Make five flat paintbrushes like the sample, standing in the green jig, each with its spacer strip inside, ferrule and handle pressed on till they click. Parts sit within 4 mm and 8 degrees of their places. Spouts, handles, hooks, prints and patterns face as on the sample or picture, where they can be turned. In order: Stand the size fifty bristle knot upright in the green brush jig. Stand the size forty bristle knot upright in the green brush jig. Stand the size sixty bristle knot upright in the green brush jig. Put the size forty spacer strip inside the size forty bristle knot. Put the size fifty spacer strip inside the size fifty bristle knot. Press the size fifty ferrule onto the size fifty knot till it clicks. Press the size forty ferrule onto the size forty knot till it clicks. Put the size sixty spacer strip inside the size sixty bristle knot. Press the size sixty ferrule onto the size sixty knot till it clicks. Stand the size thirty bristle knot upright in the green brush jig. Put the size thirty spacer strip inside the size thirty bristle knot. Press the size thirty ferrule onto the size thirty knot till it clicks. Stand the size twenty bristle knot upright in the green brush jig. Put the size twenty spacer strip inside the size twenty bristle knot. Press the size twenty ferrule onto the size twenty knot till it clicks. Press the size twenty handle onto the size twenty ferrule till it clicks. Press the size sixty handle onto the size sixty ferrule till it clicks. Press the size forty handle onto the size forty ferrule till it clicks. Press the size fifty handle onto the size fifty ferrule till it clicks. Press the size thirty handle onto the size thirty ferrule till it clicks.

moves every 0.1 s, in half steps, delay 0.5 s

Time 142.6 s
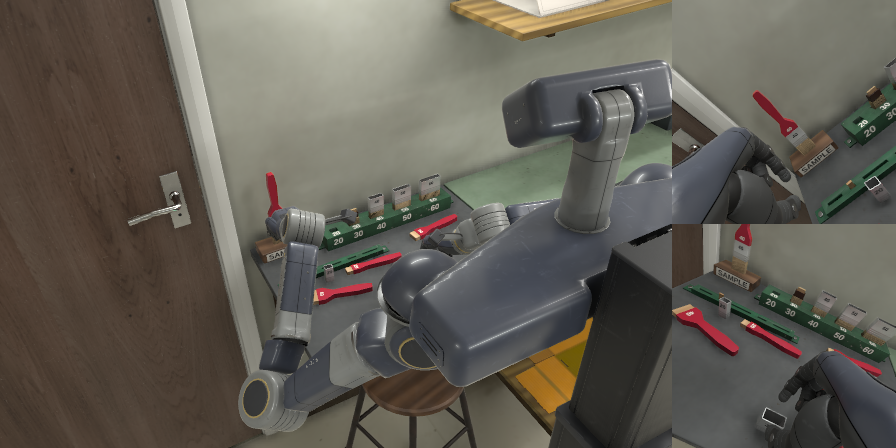C536 R536720495477597489459500591016t515525624i515568625m506544574r490540566l479539560e630685505 L462696501489595528533530410007t515469624i515437625m507456574r490459566l479461559e460696398

R501522498500500500500t500504500i500496500
R501516498t500505500
R501510498i500496500
Rt500504500i500495500
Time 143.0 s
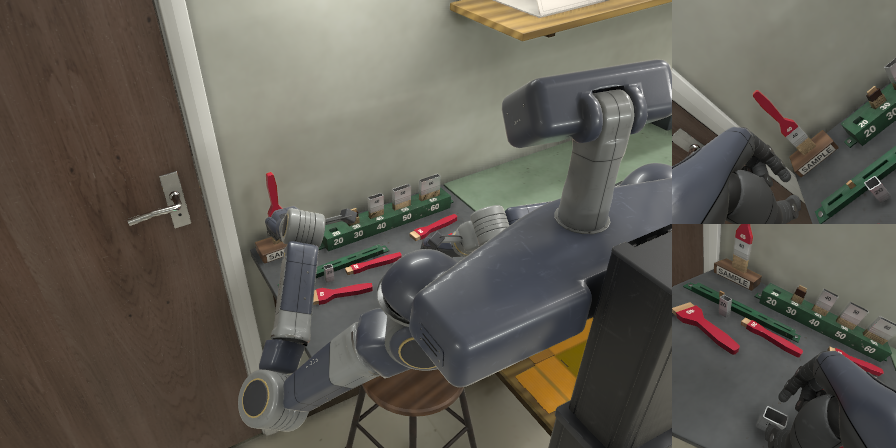C536 R536722495477597489459500591016t515525624i515568625m506544574r490540566l479539560e631686504 L462696501489595528533530410007t515469624i515437625m507456574r490459566l479461559e460696398

Rt500504500
Rt500504500i500495500
Rt500504500i501495500
Rt500501499i500498499
